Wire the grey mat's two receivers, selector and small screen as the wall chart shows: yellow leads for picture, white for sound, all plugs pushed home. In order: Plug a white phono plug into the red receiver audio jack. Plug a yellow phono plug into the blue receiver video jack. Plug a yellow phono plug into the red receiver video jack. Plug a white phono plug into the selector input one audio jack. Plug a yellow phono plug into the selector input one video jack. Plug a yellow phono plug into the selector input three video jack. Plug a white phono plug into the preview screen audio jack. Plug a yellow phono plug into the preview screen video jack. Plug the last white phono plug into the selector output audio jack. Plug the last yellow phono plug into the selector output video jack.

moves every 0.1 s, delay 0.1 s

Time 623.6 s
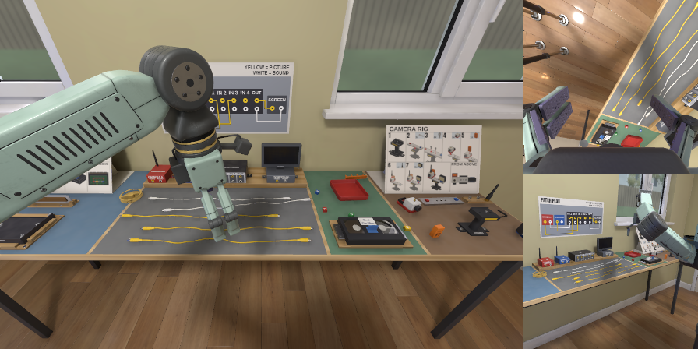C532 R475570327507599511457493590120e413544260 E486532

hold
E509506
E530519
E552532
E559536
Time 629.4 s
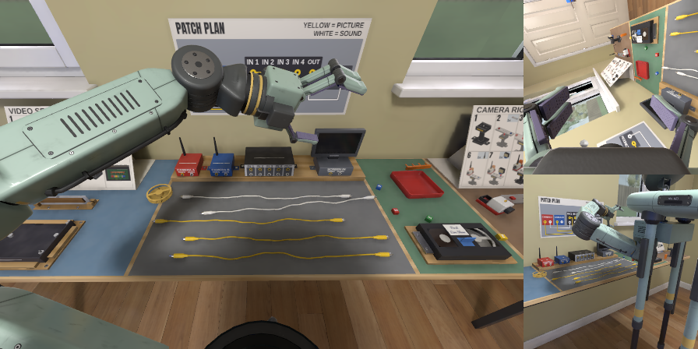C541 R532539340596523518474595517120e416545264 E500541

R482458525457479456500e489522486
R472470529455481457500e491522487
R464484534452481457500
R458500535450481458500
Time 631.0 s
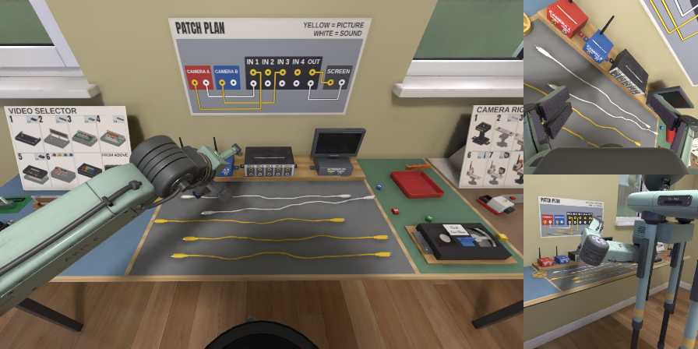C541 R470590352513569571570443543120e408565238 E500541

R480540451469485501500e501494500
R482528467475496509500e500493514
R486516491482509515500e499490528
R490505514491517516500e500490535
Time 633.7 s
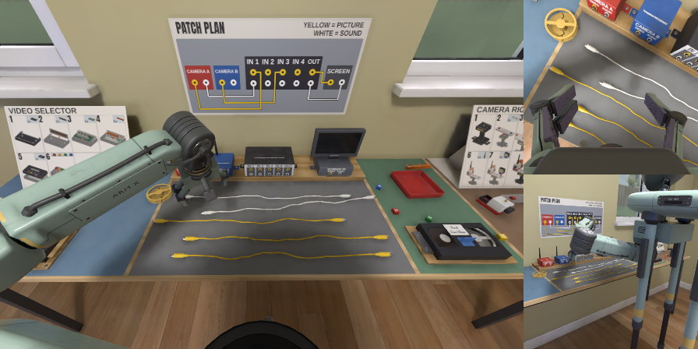C541 R456606354487593535586493550101e410560261 E500541

R484509515498482492460
R485509515497481492460
R485509515496481493460
R485508516496481493500
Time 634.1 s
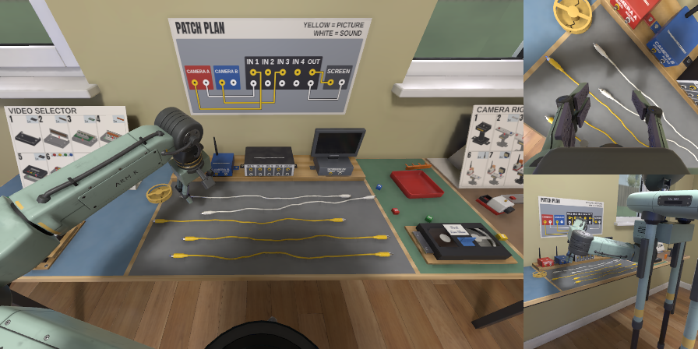C541 R449609360490595528569486571065e411563266 E500541

R485508515496482493500e504500515
R485508514495482494500
R484508514495481495500
R485509515495481495500
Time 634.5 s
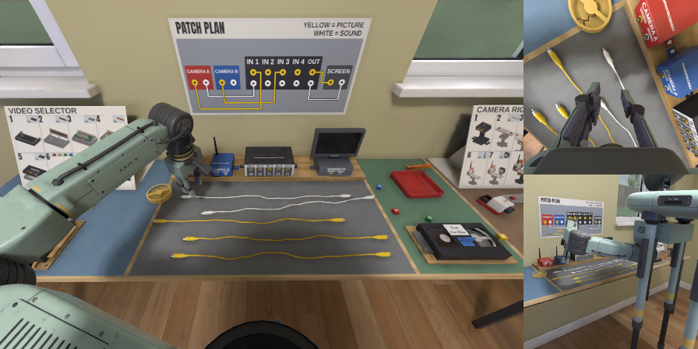C541 R444613366493598521549486586034e412564273 E500541

R485509515494482495500
R486508514493482495500
R486508513494482496500
R487508513494483497500
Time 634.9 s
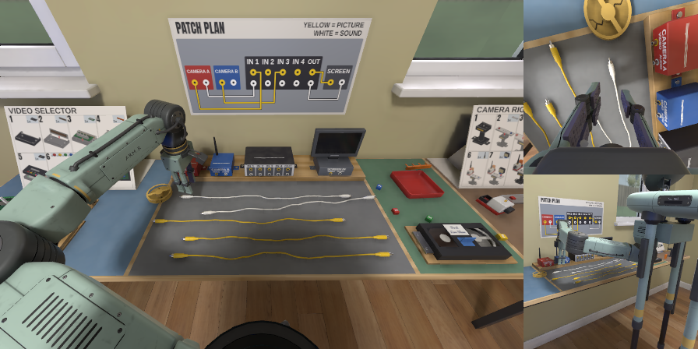C541 R438616372496599510523491597034e415566281 E500541

R490506510495488498500
R494503507496492499500e506498510
Re503496504
R499500501500498500500
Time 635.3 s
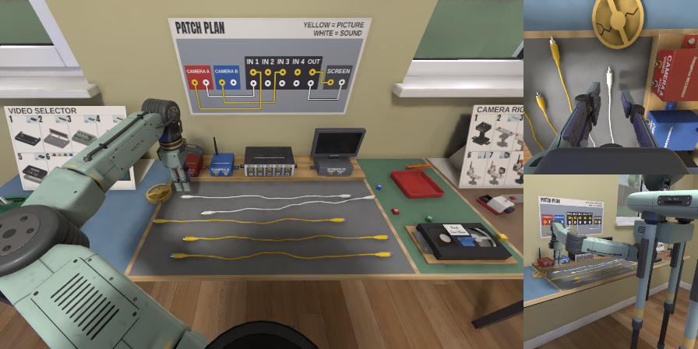C541 R433619377500600501502499600034e418567288 E500541

hold
hold
hold
R499507499500501500495
R498516499500501500486
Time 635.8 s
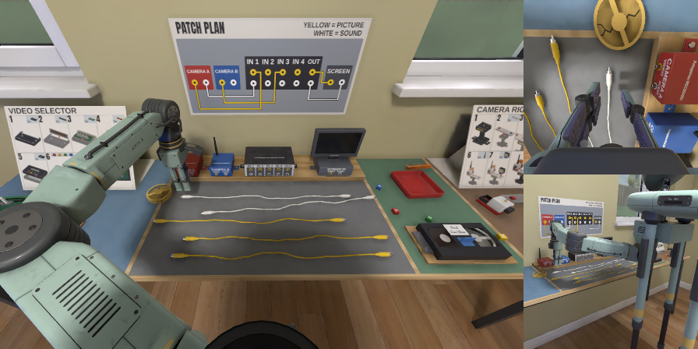C541 R432619377500600500499500600034e418566289 E500541

R497527498
R497533498
R498529499e498511499
R499520500e499508500
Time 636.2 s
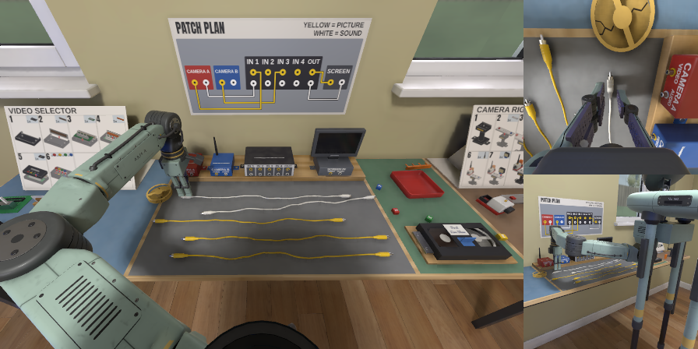C541 R431629377500600500500500600020e417572288 E500541

R500509500e500503501
hold
hold
R500500500500500500480
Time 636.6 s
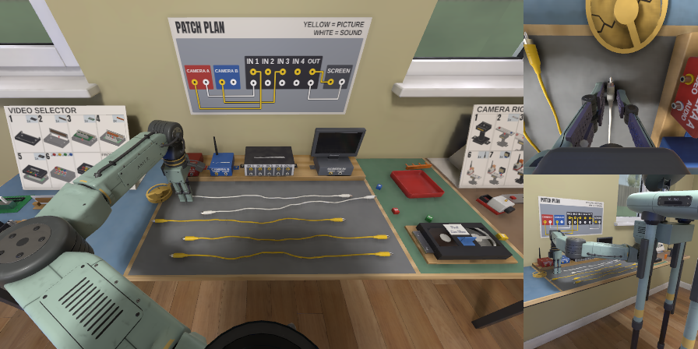C541 R431634377500600500500500600020e417573288 E500541

hold
hold
hold
hold
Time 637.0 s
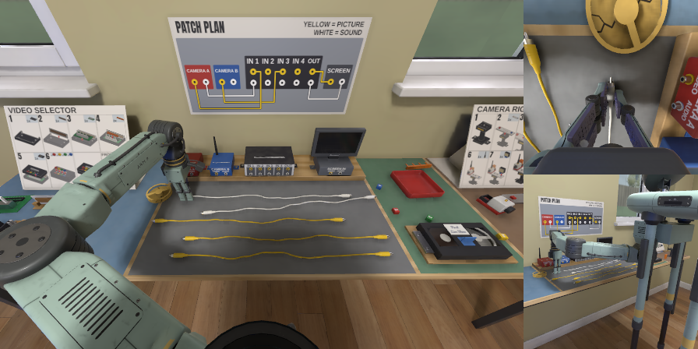C541 R431634377500600500500500600011e417573287 E500541

hold
hold
hold
hold
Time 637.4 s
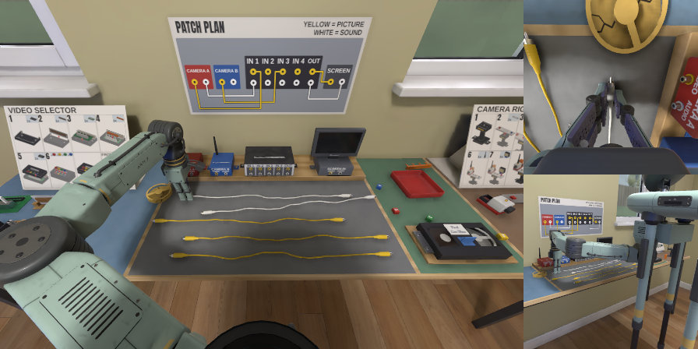C541 R431634377500600500500500600010e417573287 E500541

hold
R500493500
R500484500501501501500
R500477501505505503500
R500476502509510505500
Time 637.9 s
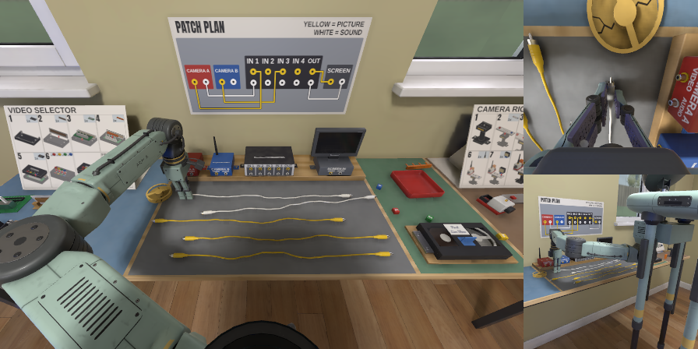C541 R431631377499600500500500600010e417572287 E500541

R499480503512513507500
R499483503512514508500
R499487503511514508500e494490482
R499487503510514509500e495491484
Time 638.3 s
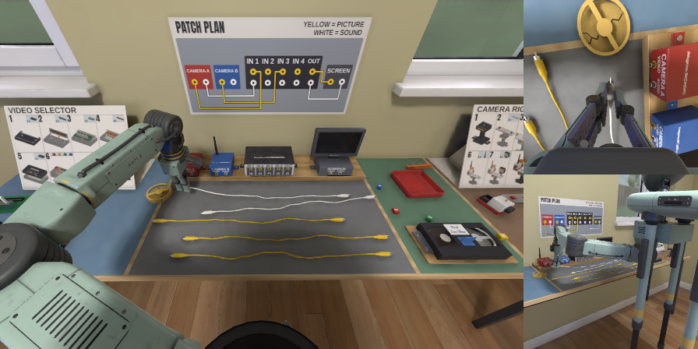C541 R431622378492598516518486597010e414569280 E500541

R499488503509515509500e496493486
R499489503507515509500e496498487
R499490504506516509500e497497489
R500492504504517510500
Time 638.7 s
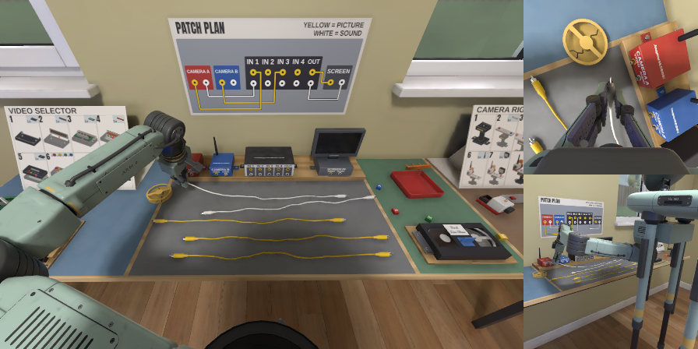C541 R431618379484594531540477589010e412566274 E500541

R500494504502517510500
R499495504501517509500
R499497504499517509500
R499498504498517508500
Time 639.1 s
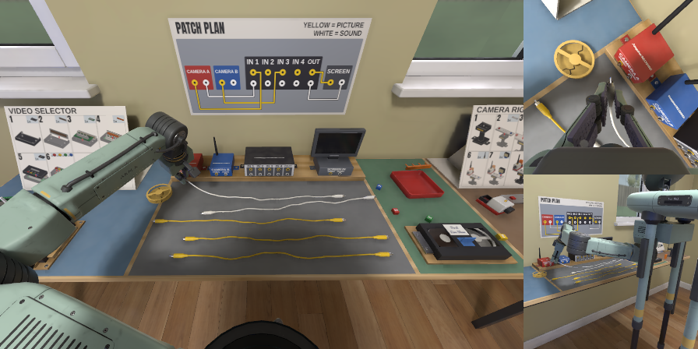C541 R431615381480590539564481575010e412565272 E500541

R500500504496518507500e502494503
R499502504494518506500
R500503503492518506500
R500504503491517504500
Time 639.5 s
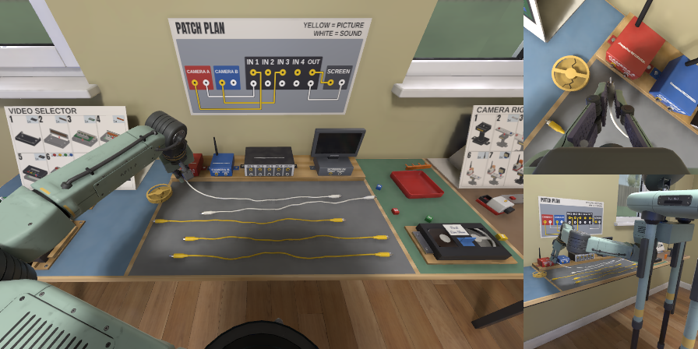C541 R430615382481590540582492556010e412563273 E500541

R500505503490516503500
R500506502489516502500
R501508501488515500500
R500508501487515499500
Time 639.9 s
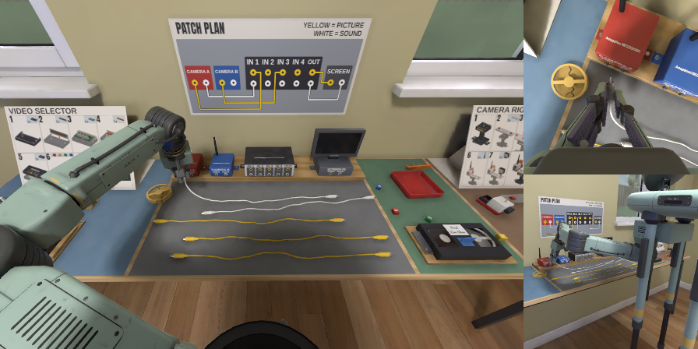C541 R430617384485594531594503535010e414564278 E500541

R500509502487514497500
R500509502487514496500e510502522
R501511502487513496500
R501512504488513496500
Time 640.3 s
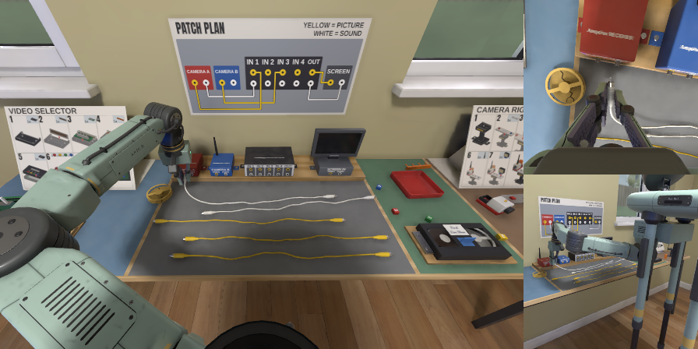C541 R430620384493598517598504517010e417565286 E500541

R500514506491509497500
R500513506495504499500
R500508504499502500500
R500503502
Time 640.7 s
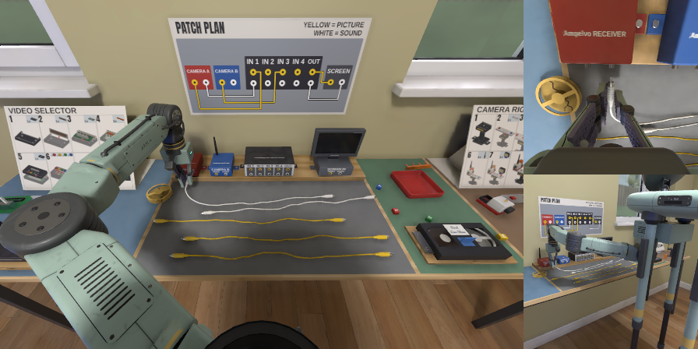C541 R431626386500600501600500501010e422568295 E500541

hold
hold
hold
R500500504499499499500
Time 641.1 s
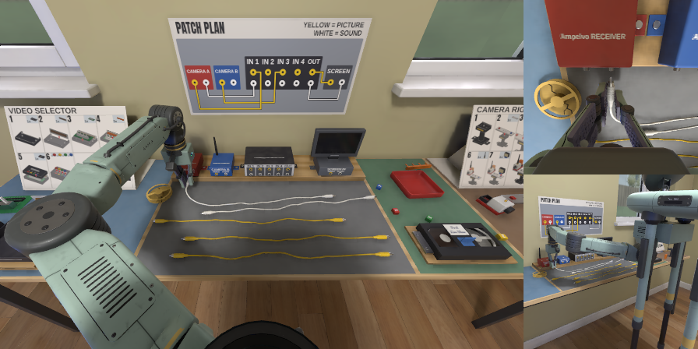C541 R431627387500600502600500500010e422569295 E500541

R500500508
R500501510
R500500509
hold
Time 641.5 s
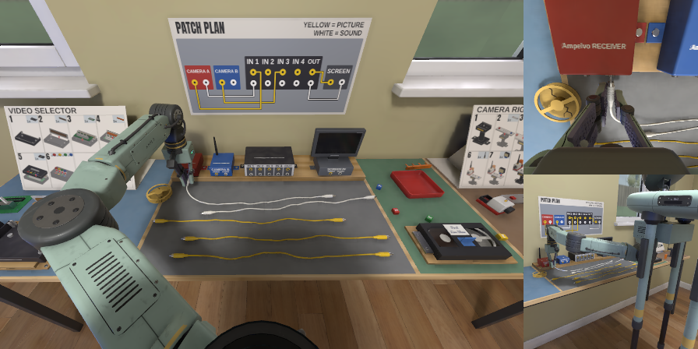C541 R431627389501600501600499501010e424570298 E500541

R499500503
hold
hold
R499500505
R499500508
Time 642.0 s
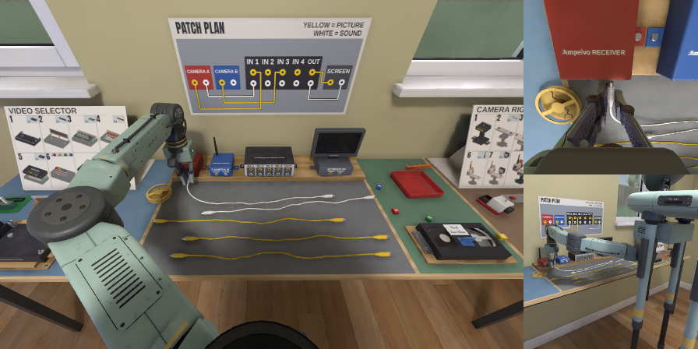C541 R430627390501600500600499500010e425570300 E500541

R500500510
R500500510
R500500509
hold
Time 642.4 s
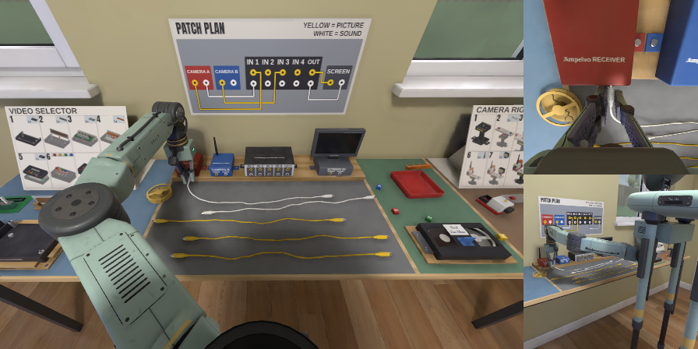C541 R431627393501600500600499501010e427570303 E500541

hold
R499500502
R499500499
R500500498e496497494
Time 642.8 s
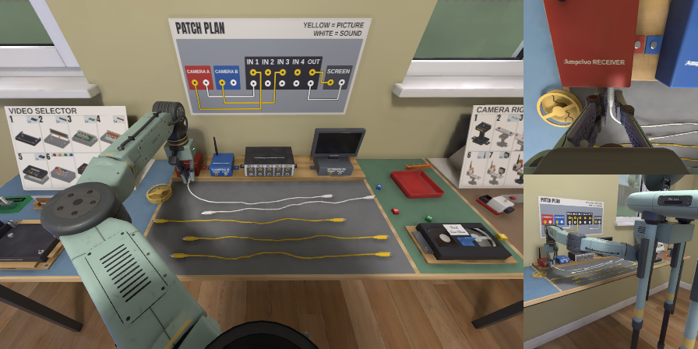C541 R431627393501600500600499500010e427570303 E500541

Re498496496
hold
hold
R500500499499500500511
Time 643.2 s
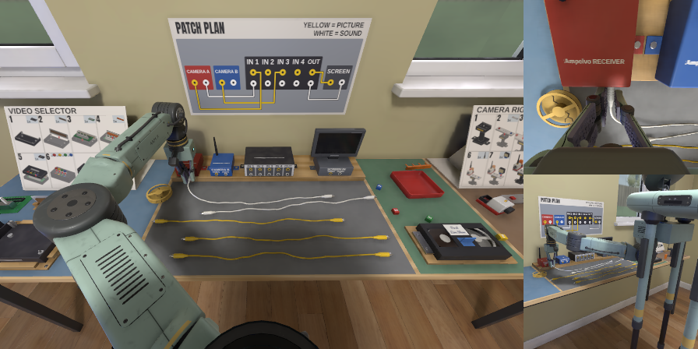C541 R431627392500600501600500501010e426569301 E500541

hold
hold
hold
R500499499
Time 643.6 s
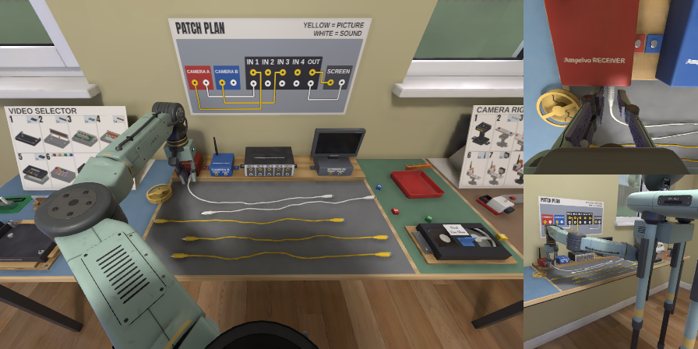C541 R431627392500600501600500501022e426569302 E500541

R500492498
R499485497502499501503
R498481495506495502500
R497482492509491504504
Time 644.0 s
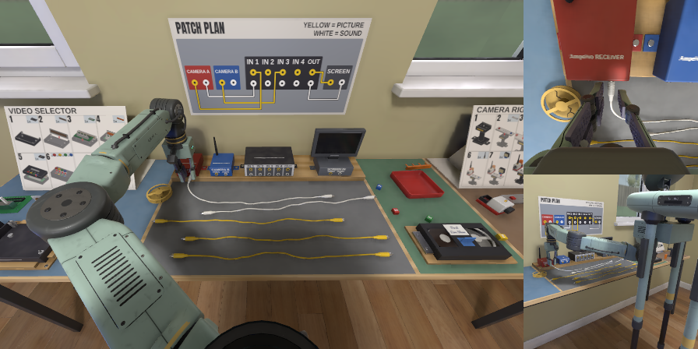C541 R430623391499600503600501502025e426568300 E500541

R497485490511488505500
R497490490512487504500e484490468
R496492490513486503500e485491468
R495493489513486503504
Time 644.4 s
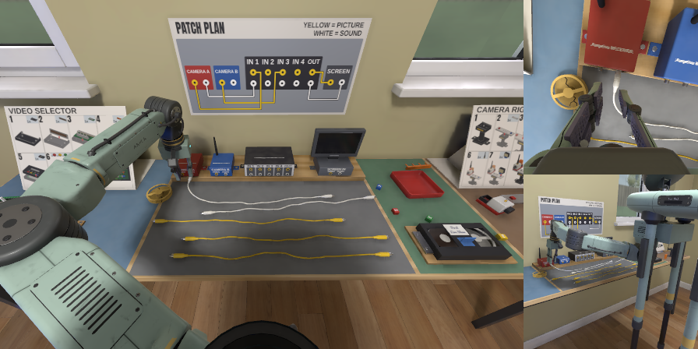C541 R429617387491598518598505520027e419564289 E500541

R495494488512485502500
R495494486511484500500
R494494484511484499500
R493495483510484498503e492497472
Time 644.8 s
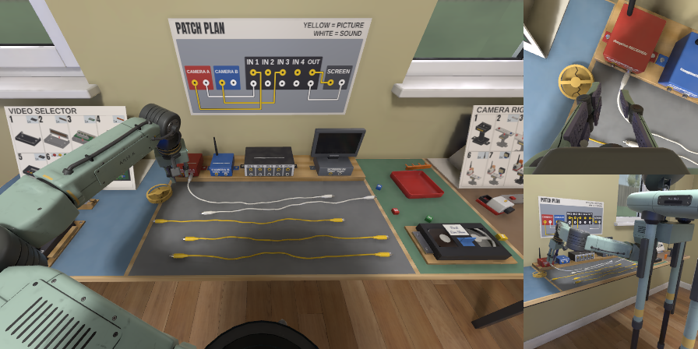C541 R427615382483593532591502542031e414562276 E500541

R493497482508483497500e494497475
R493498481507482496500e495498477
R493499480505482495500e495500477
R493499478504482494500e496501479
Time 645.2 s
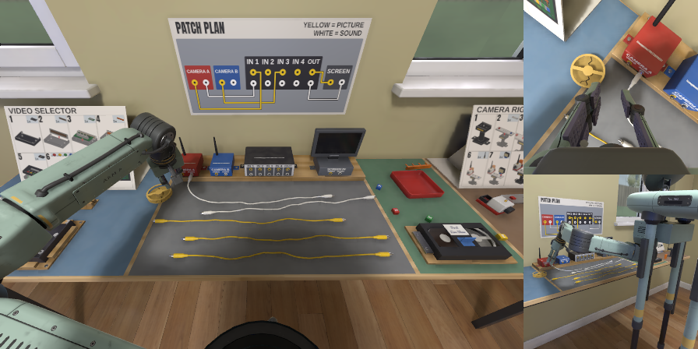C541 R424613374478590539577492563034e411561265 E500541

R493501478502483493500e497501482
R493502480500483492500
R494503481499483491500
R495504482497483490500
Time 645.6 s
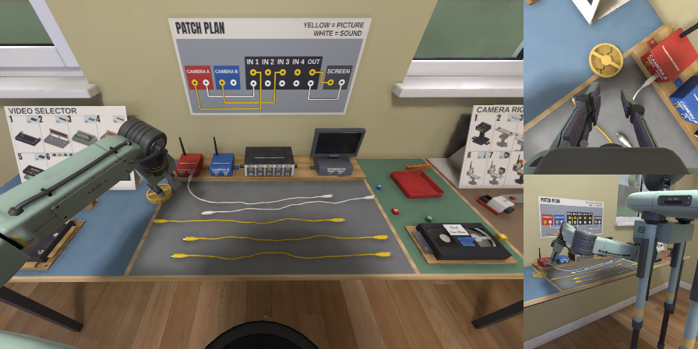C541 R421613365478591535558483580034e410561258 E500541

R495504483496484490500
R495504484495484490500
R495505485493484490500e500499500
R496506487492485490500e501497504
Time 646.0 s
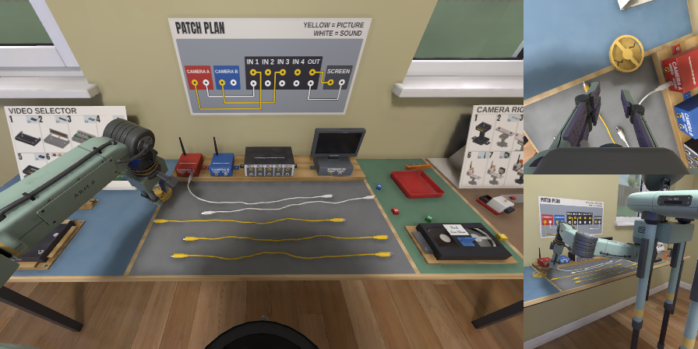C541 R419615358484595525535481592034e409563255 E500541

R497506488491485491500
R497506488491486491500
R497506489491486491500
R498506490491488492500
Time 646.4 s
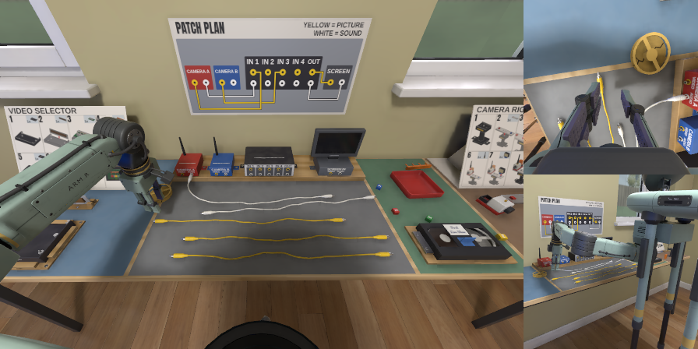C541 R417617353494599511512490599034e409562257 E500541

R499505493492491495500
R499503495494494497500
R499501498497497498500
hold
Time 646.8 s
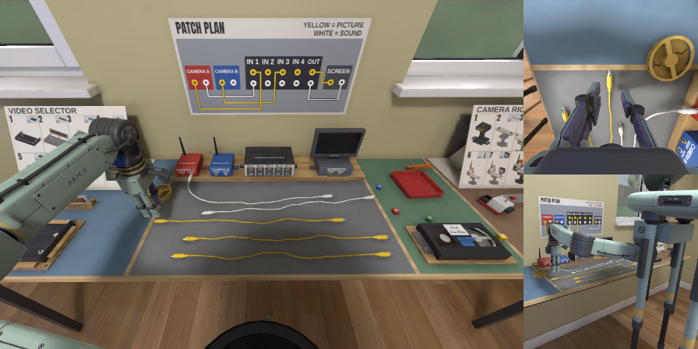C541 R417619351500600501500499600034e409563260 E500541

hold
hold
hold
R500507500500500500495
R500516499500500500486
